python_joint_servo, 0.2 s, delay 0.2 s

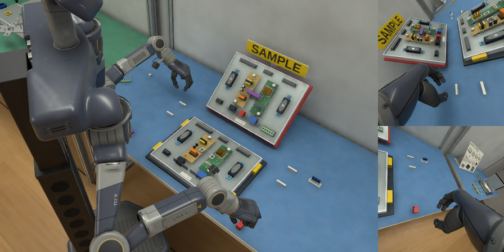R joints 102 58 -102 107 40 -55 26, 417 -403 953, 0 0 -100, 98 -21 0, 28, tips 15 25 124, 24 68 125, 6 69 125, -10 41 66, -21 39 59. L joints 68 24 -46 86 48 -81 -55, 466 333 905, 1 0 -100, -81 58 -1, 24, tips 15 -27 124, 24 -67 125, 6 -67 125, -10 -40 67, -21 -40 59. Torso joints 688. Base. Camera 61 -861 1978, 24 64 -73, 94 -34 1
right.servo_j([1.783, 1.007, -1.782, 1.875, 0.702, -0.967, 0.455])
right.gripper.move(0.028)
right.move_thumb(0.015, 0.025, 0.124)
right.move_index(0.024, 0.068, 0.125)
right.move_middle(0.006, 0.069, 0.125)
right.move_ring(-0.010, 0.041, 0.066)
right.move_little(-0.021, 0.039, 0.059)
left.servo_j([1.189, 0.415, -0.809, 1.502, 0.837, -1.407, -0.963])
left.gripper.move(0.024)
left.move_thumb(0.015, -0.027, 0.124)
left.move_index(0.024, -0.067, 0.125)
left.move_middle(0.006, -0.067, 0.125)
left.move_ring(-0.010, -0.040, 0.067)
left.move_little(-0.021, -0.040, 0.059)
torso.move(0.688)
base.move(0.000, 0.000, 0.000)

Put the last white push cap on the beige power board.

right.gripper.move(0.029)
right.move_ring(-0.010, 0.041, 0.065)
left.servo_j([1.306, 0.495, -0.703, 1.370, 0.906, -1.461, -1.115])
left.gripper.move(0.025)
left.move_thumb(0.015, -0.026, 0.124)
left.move_index(0.024, -0.068, 0.125)
left.move_middle(0.007, -0.067, 0.125)
left.move_ring(-0.010, -0.040, 0.066)
base.move(0.000, 0.000, -0.001)
